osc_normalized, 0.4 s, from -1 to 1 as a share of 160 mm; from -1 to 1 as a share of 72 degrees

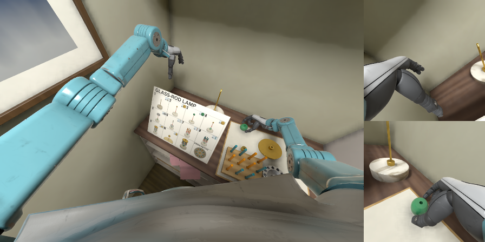R 462 -475 35, 6 44 -90, 99 -14 0, 36, tips 15 12 124, 15 82 125, 7 44 74. L 656 -57 355, 10 -11 -99, -80 58 -15, 96, tips 15 12 123, 21 -106 124, 4 -106 125. Base. Camera 100 -10 701, 57 -8 -82, -14 -99 0

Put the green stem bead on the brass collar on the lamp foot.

[0.003, 0.018, -0.036, 0.001, -0.001, 0.034, 0.43, 0.000, 0.014, 0.000, 0.000, -0.024, 0.000, 0.000, 0.000, 0.000, 0.000, 0.000, 0.000, 0.000, 0.000, 0.000, -1.00, 0.000, 0.000, 0.000, 0.000, 0.000, 0.000, 0.000, 0.000, 0.000, 0.000, 0.000, 0.000]
